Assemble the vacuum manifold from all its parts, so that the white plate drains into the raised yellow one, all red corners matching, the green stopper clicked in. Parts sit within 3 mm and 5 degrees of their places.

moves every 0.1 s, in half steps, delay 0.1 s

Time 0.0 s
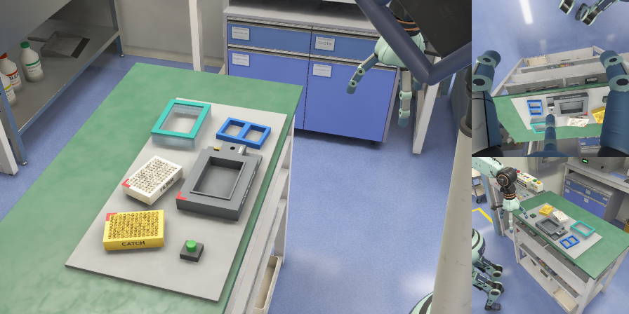C540 R580652482501600500418500443142t500418647i571541647m429541647e601565402

hold
B501499503
B505495512
B511490525
B516485537
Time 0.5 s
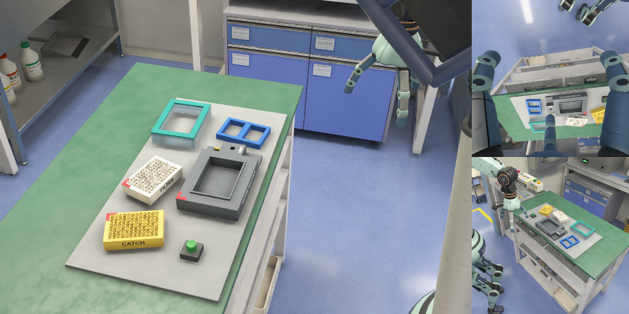C540 R579652483501600500419501441142t500418647i571541647m429541647e601565403

B521481547
B525477557
B528475565
B531473571
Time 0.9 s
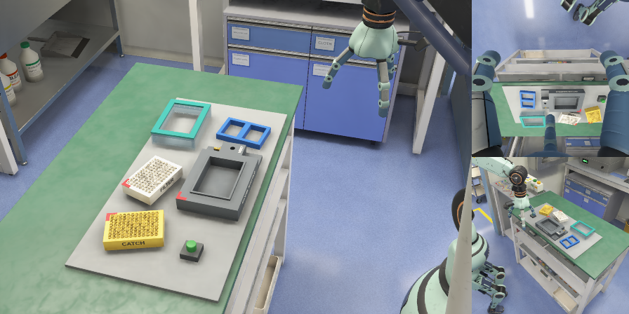C540 R568652492501600500429501430142t500418647i571541647m429541647e602565414

B532472573
B533471575
B533471575
B532472573
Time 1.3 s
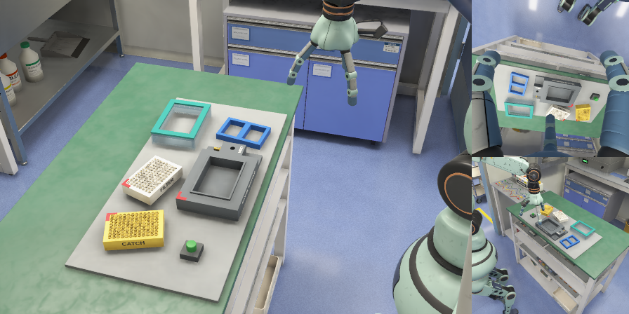C540 R549652500501600500447500415142t500418647i571541647m429541647e600565432

B530473569
B527476563
B523479554
B519483544
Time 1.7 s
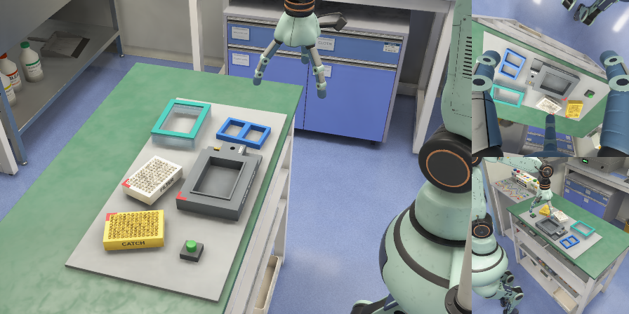C540 R532652505501600500465500406142t500418647i571541647m429541647e595565449

B514487533
B509491521
B504496509
hold
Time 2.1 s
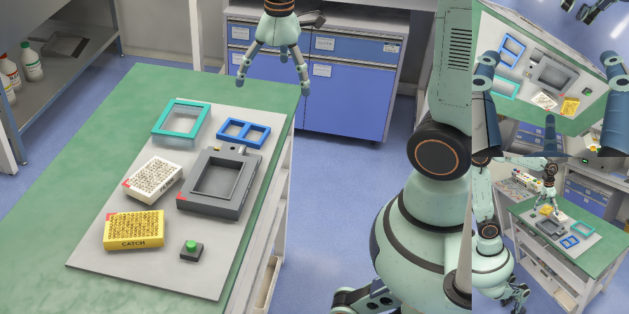C540 R524652505501600500473500404142t500418647i571541647m429541647e591565456

hold
hold
hold
R490496490t500504500i496498500m504498500
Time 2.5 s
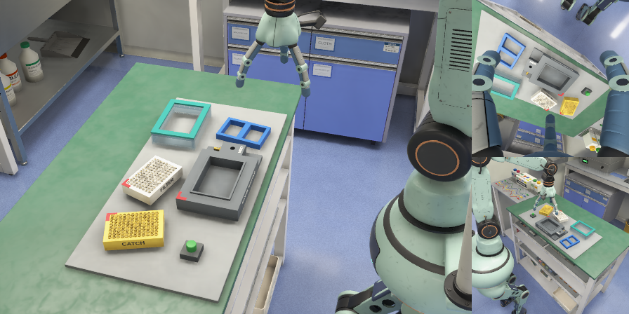C540 R524652505501600500473500404142t500418647i571541647m429541647e591565456

R480492471t500512500i490494500m510494500
R463494447t500512500i490494500m510494500
R447500425t500509499i491495499m509495499
R434502409t500506500i491495500m509495500
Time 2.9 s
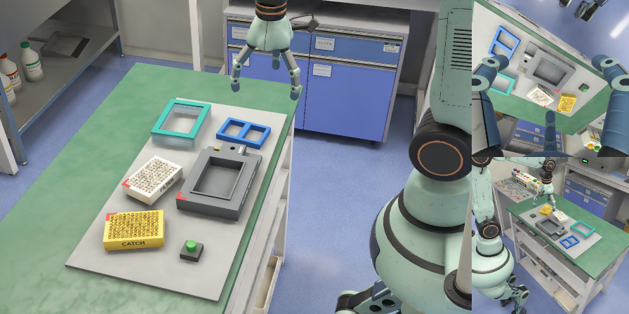C540 R518651496501600501473501404123t500430647i560535647m440535647e591565457

R426500400t500505500i490495500m510495500
R424500393t500506500i490494500m510494500
R424500393t500507500i490494500m510494500
R424500393t500508500i490494500m510494500
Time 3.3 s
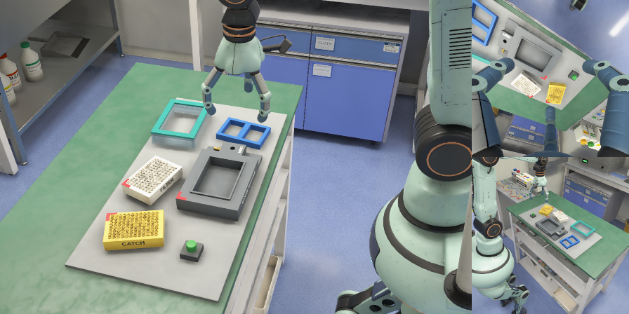C540 R502651475501600501473502404100t500438647i549528647m451528647e585566459

R424502396t500508500i490494500m510494500
R426506397496502502500t500508500i490494500m510494500
R429516403t500508500i490494500m510494500
R444540422t500508500i489494500m511494500
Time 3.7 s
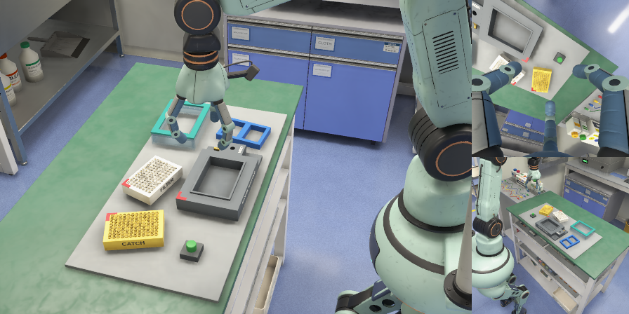C540 R485652452501600501473501404075t500448647i537521647m463521647e571569458

R460562445t500511500i489494500m511494500
R475574470499500502500t500512500i490495500m510495500
R490576490t500512500i495497500m505497500
R498574499t500512500i497498500m503498500
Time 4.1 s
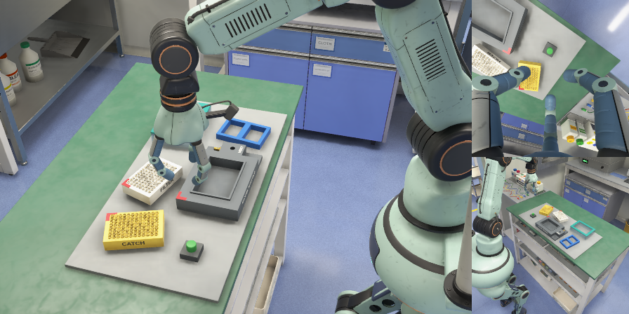C540 R478666442501600500473501404047t500462647i524514647m476514647e559574454

R500574500t500503499i495497498m505497498
R500574500t500511496i483490493m517490493
R500572500t500504499i496498499m504498499
R500574500t500512497i489494495m511494495
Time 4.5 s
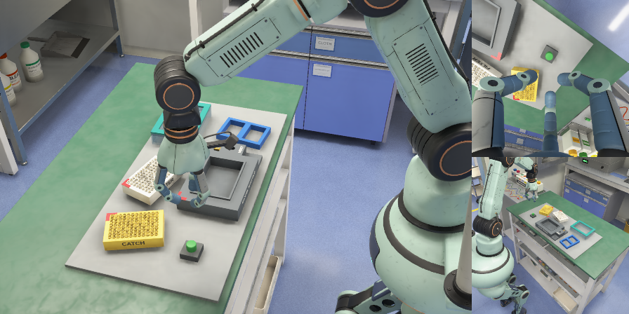C540 R478682442500600500473500404023t500473645i514508643m486508643e553577453

R500574500t500500502i509505503m491505503
R500574500i509505503m491505503
R500570500
R500558500
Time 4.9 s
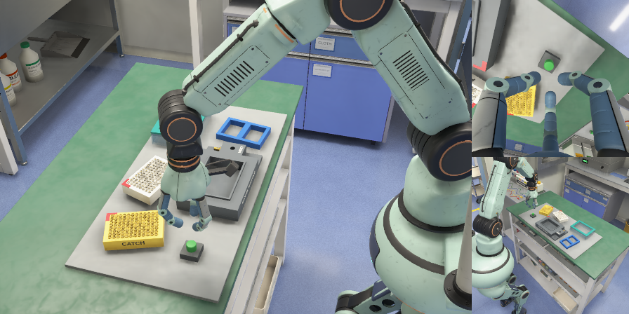C540 R478698442500600500473500404031t500475646i520512646m480512646e546582452

R500542500
R500522500
hold
hold
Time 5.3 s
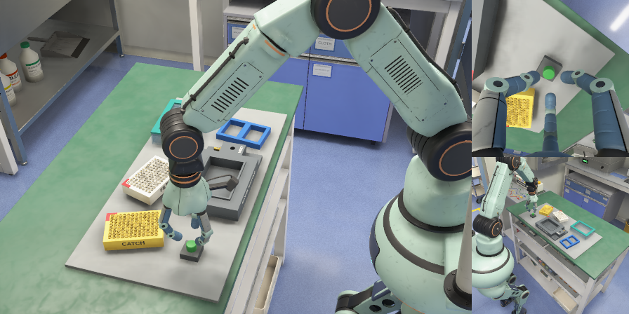C540 R478706442500600500473500404035t500474646i522513646m478513646e542586452

hold
R498512503
R496526505
R498532503
R499530502502500501500
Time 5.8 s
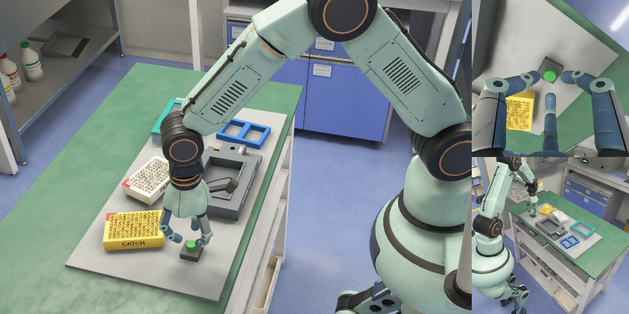C540 R477709442500600500473500404035t500474646i522513646m478513646e540587452

R502524501
R502518501t500506500i496497500m504497500
R500512500t500512500i490494500m510494500
R500508500t500503499i496498499m504498499
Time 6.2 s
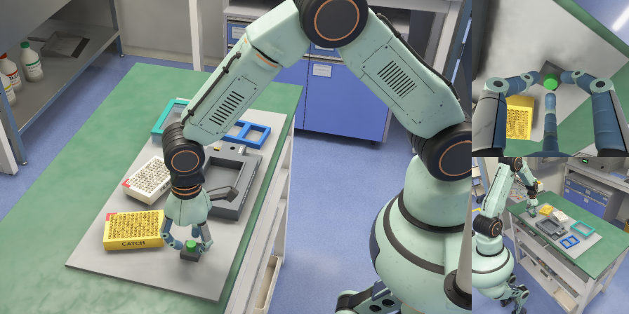C540 R477714442500600501473500404033t500476646i521512646m479512646e537589451

Rt500512494i483491491m517490491
Rt500502499i497498499m503498499
R500500500t500513495i485491492m516491492
Rt500523487i472484480m528485480
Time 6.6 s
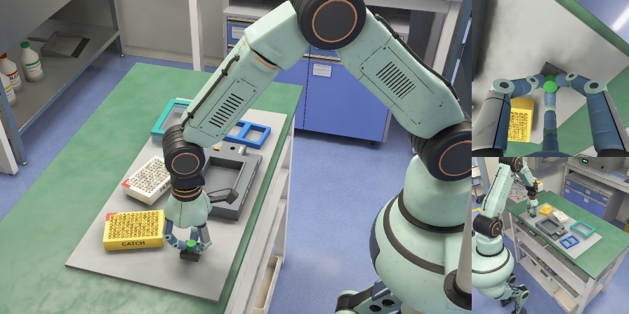C540 R477715442500600501473500404017t500483645i514508645m485508645e537590451

R500496500t500529482i466481471m534481471
R500492500
R500484500i467481472
R500480500t500526483
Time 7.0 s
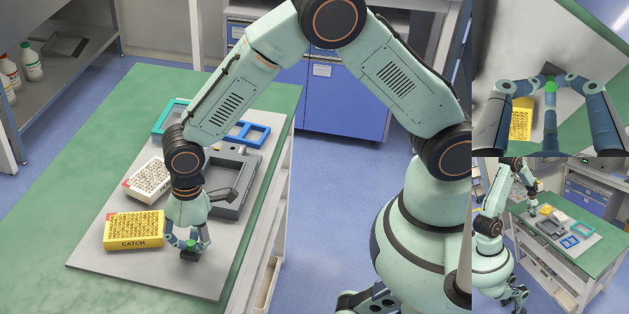C540 R477714442500600501473500404014t500486645i513508645m486508645e537589451

R500478500
R500480500
R500488500
hold
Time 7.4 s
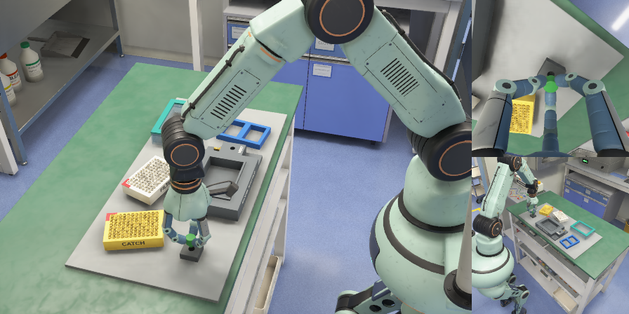C540 R477710442500600501473500404014t500486645i513508645m486508645e540587452

hold
hold
R500484503500502500500
R503468512500504500500
R512464543500514500500
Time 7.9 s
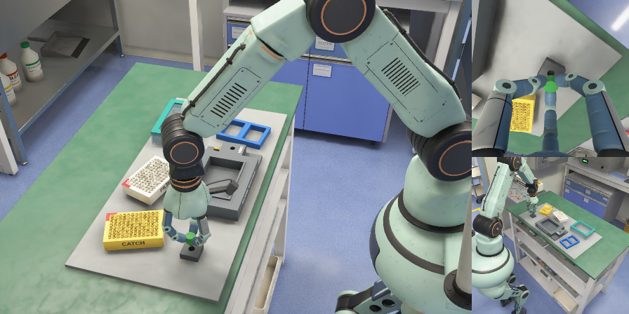C540 R477708443500600501472500404014t500486645i513508645m486508645e540587452

R520470577500524500500
R526482605500532500500
R532494620501538498500
R534500627501540498500
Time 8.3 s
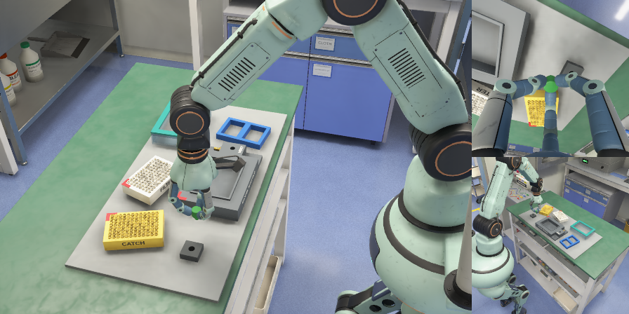C540 R481702458499600500457500410014t500486645i513508645m486508645e547582458

R534500627500540500500
R534500627500540500500
R534500624503540500500
R534500624503540500500i466482472
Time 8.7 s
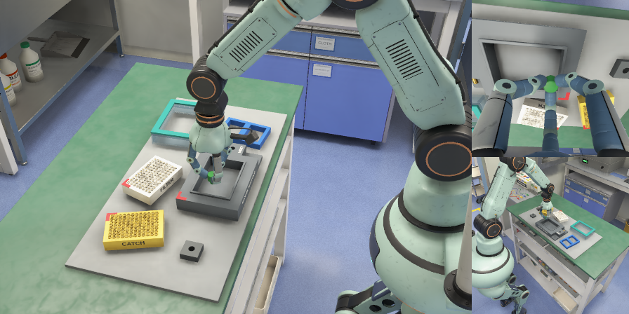C540 R489702485500600500432500427014t500486645i513508645m487508645e551580469

R534500621501538498500
R530502613501534498500
R526504602503532500500
R518512568503522500500
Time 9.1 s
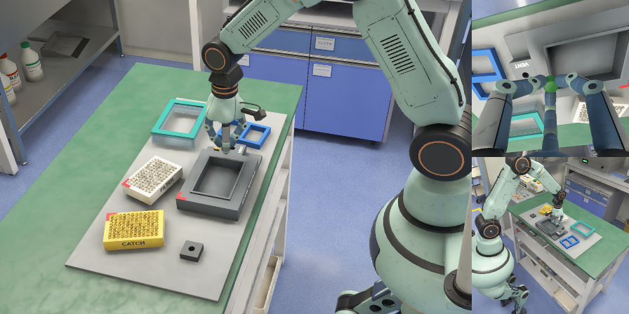C540 R496702511500600500414500449014t500486645i513508645m486508645e552582479

R509518533503512500500
R503514512
hold
hold
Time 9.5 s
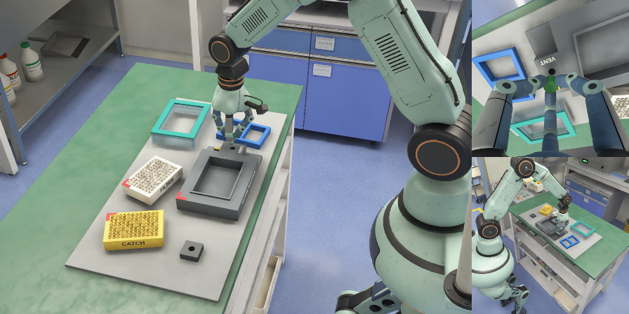C540 R499705521500600501409501460014t500486645i513508645m486508645e551584483

hold
R502504497
R505506494
R503506492
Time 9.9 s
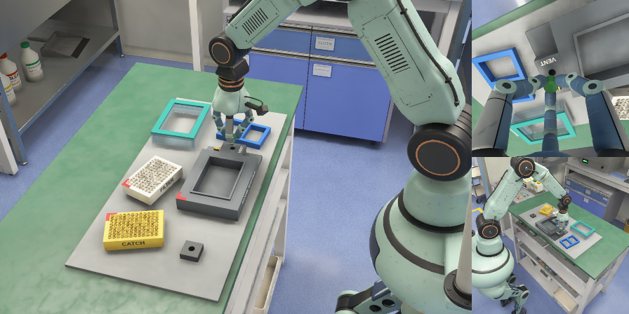C540 R499705521500600501409501459014t500486645i513508645m486508645e551584483

R501506496
R501510498
R500514500
R500516500
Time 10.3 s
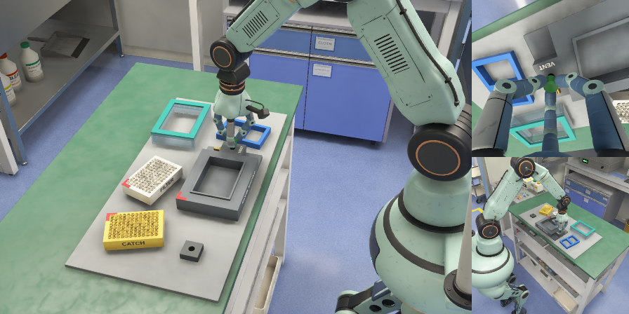C540 R500707520500600501409501459014t500486645i513508645m486508645e551584483

R500516500
R500512500
R500508500
hold
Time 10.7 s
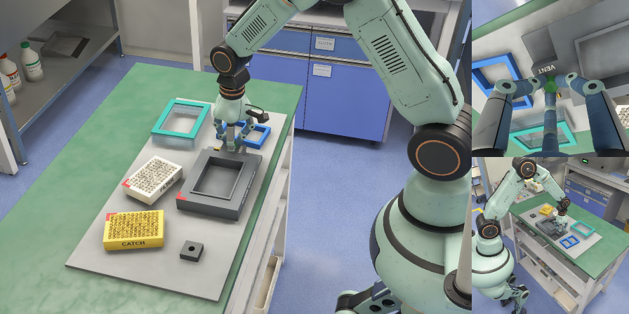C540 R500710520500600501409501459014t500486645i513508645m486508645e549586484

hold
R500508500m534481471
R500512500
R500516500
R500522500
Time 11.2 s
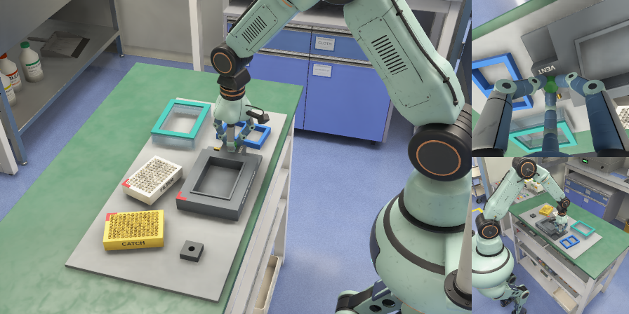C540 R500710520500600502409501459014t500486645i513508645m487508645e549586484

R500522500t500526483i467480472m533480472
R500526500498500499500
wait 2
R500518500
R500512500
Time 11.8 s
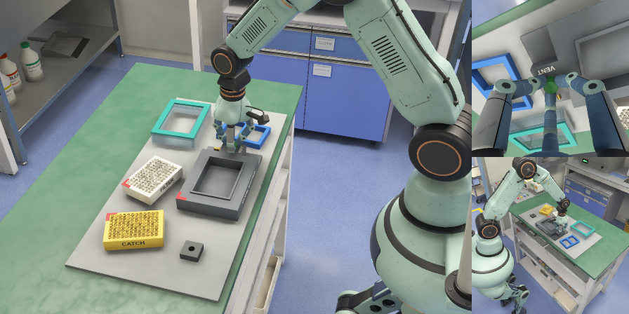C540 R499711520500600502409500459014t500486644i513508644m487508644e549586485

R500506500
R500500500
R500498500
R500498500
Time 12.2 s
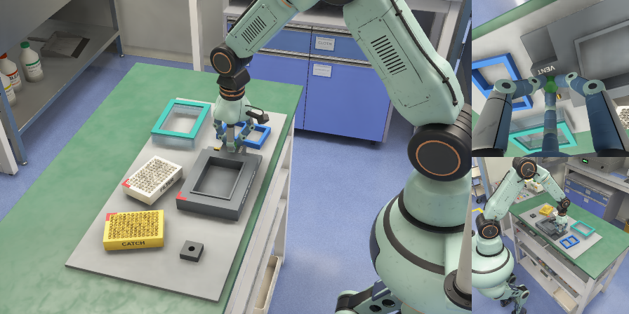C540 R499710520500600501409501459014t500486644i513508645m486508645e549586484

R500496500
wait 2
R502498501t500514493i482489489m519489489
Rt500501500i499500500m501500500
Rt500498500i501501500m498501500
Rt500496499i503502499m497502499
R500496500t500490500i508504500m492504500
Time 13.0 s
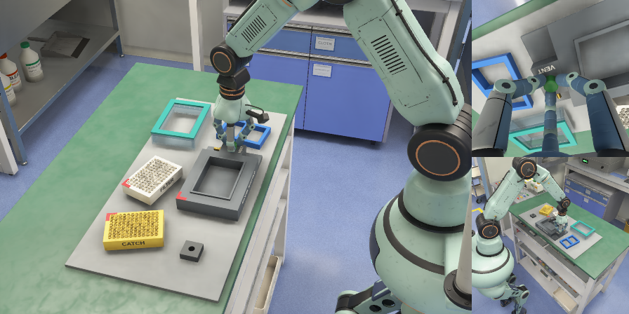C540 R500710520500600501409501459018t500484645i515509646m485509646e549586484

R500492500t500489501i510505500m491505500
R500482500i508504501m493504501
R500474503500502500500t500500501i501500501m499500501
R505466517500516500500t500508498i490494497m510494497
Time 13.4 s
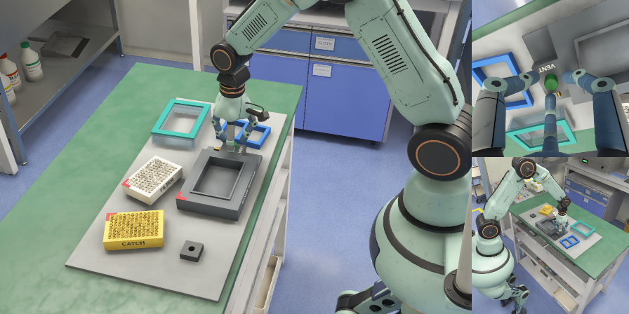C540 R500708520500600501409501459038t500473646i524514646m476514646e550585484

R508468535500532500500t500503501i497499501m503498501
R513480551500548500500t500501500i499500500m501499500
R516494564497560500500t500511496i487492494m513492494
R516502569497564500500t500499500i500500501m500500501
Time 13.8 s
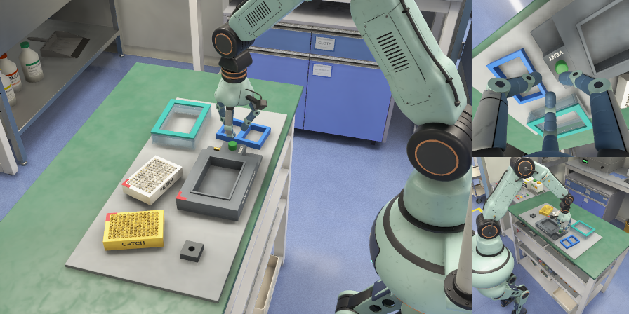C540 R501702527500600501402500481029t500477646i520512646m480511646e553583485

R515506568500564500500t500506498i492495497m508496497
R514518560500556500500t500495502i506504503m493504503
R511534547500544500500t500496502i505503502m495503502
R506538528501528498500
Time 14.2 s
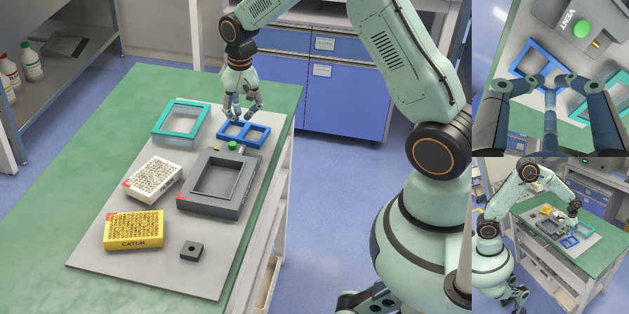C540 R505703541500600500404500527016t500482644i513508644m487508644e552587493

R501532511503512500500t500498501
R502518501
hold
hold
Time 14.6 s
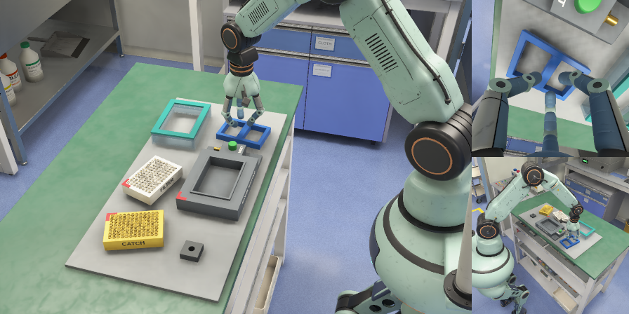C540 R506710545501600500408500540028t500477646i519511646m481511646e550591497

hold
R499514502
R499528502
R500534500
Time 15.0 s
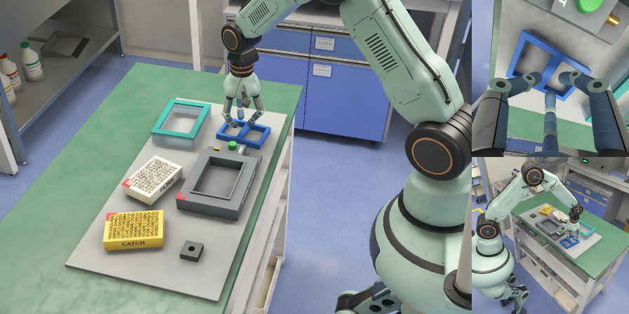C540 R506711545500600501408500539028t500477646i519511646m481511646e550592497

R500530500
R500526500
R500518500t500505500i496498500m504498500
R500512500
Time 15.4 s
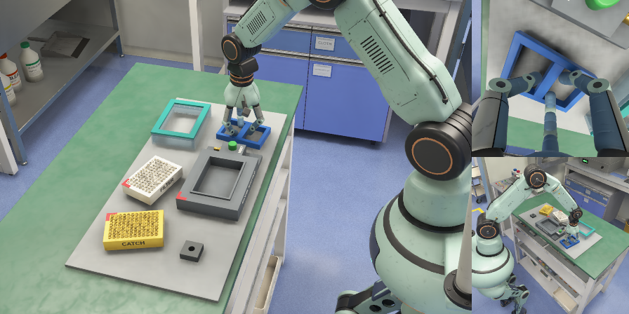C540 R506718545501600500408500539028t500477646i519511646m481511646e548595499

R500508500t500505500i496498500m504498500
R500506500498500499500t500499500i497497500m499500500
Ri496497500
Rt500513494i487492493m513491493
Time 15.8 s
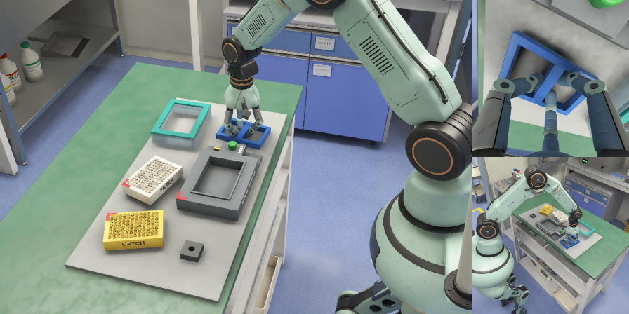C540 R506719545501600500408500539021t500480647i515510647m485510646e547596500

Rt500525486i475485481m526484482
R501500498t500532480i469480471m533480472
R500492500i475480476m527480475
R500484500t500530481i479479479m522479479
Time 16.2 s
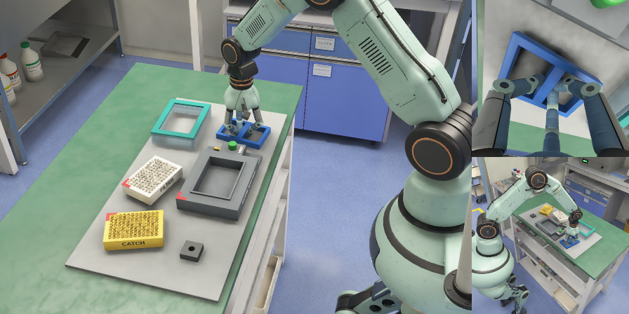C540 R506720545501600500408501539009t500483645i506509642m494509643e547596500

R500478500t500529482i476481477m525480476
R500476500
R500478500
R500486500
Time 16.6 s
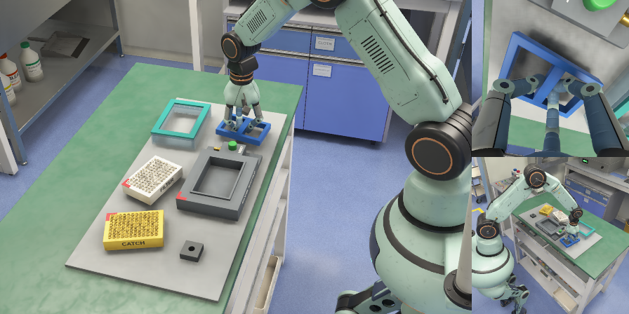C540 R506716545501600500408501539009t500483645i506509642m494509642e548594499

hold
hold
R498486499500498500500
R498470493500494500500
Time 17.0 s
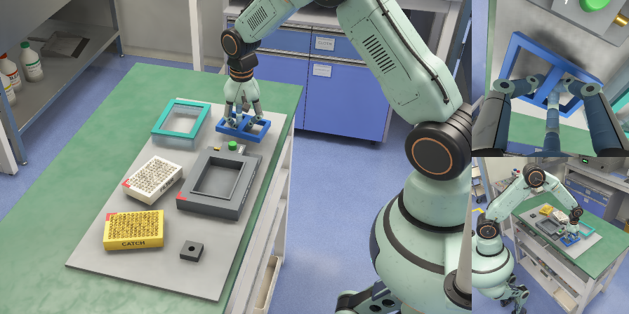C540 R506714545501600500408501539009t500483645i505509642m495509642e549593498

R495456478500480500500
R488452460500464500500
R484466443500450500500
R482484432500438500500
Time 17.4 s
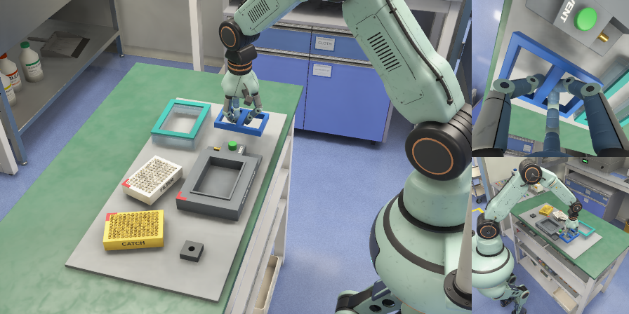C540 R504706541501600500403500525009t500483645i505509642m495509642e551588493

R480494428501434498500
R480498425501434498500
R480500425500434500500
R480500425500432500500
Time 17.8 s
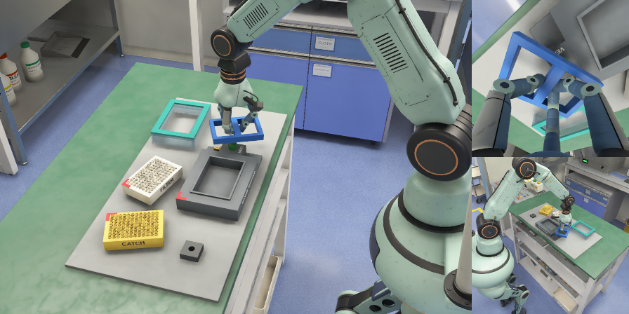C540 R500704525501600502403501477009t500483645i505509642m495509642e552584485

R479498427501434498500
R479498427501434498500
R480500425501432498500
R482500427500434497500
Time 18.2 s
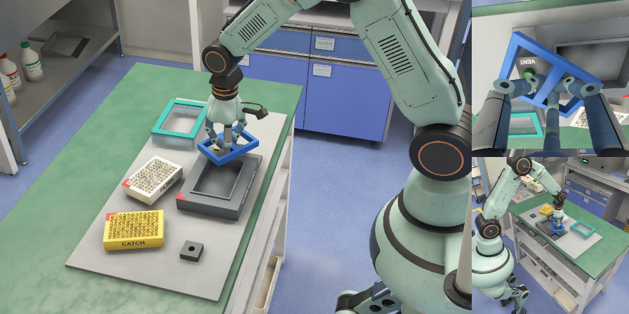C540 R495704509501600503427502432009t500483645i505509642m495509642e551582477

R482498432500440497500
R485500445500450500500
R490506461500466500500
R495512478498482499500
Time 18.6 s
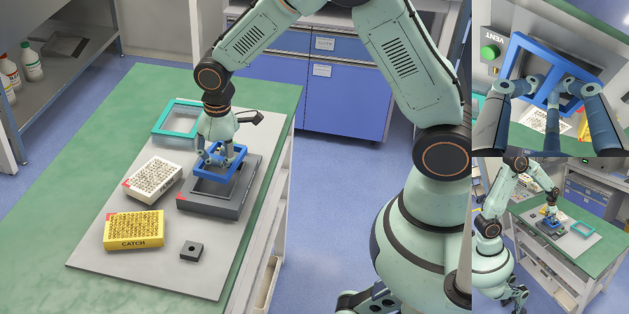C540 R491704495501600504464504407009t500483645i505509642m495509642e550581471

R497510490498492499500
hold
hold
R499508502
